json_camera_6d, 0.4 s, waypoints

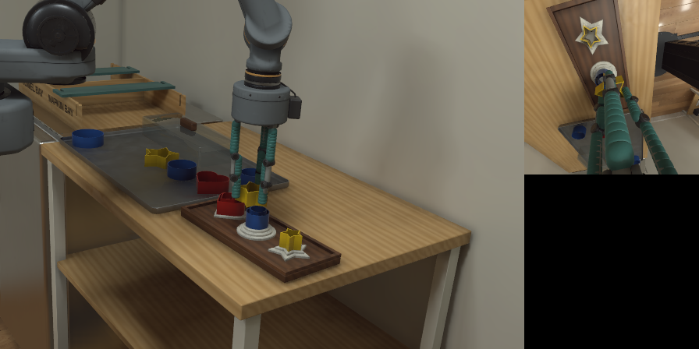R -18 30 1213, -9 94 34, -36 29 -89, 44. Camera 1397, 8 -94 -34
{"arm": {"position": [-0.018, 0.030, 1.213], "rotation": [0.929, 0.201, -0.311, -0.360, 0.286, -0.888], "gripper": 0.044}}

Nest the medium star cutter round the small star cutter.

{"arm": {"position": [0.046, 0.060, 1.161], "rotation": [0.961, 0.162, -0.225, -0.266, 0.304, -0.915], "gripper": 0.038}}
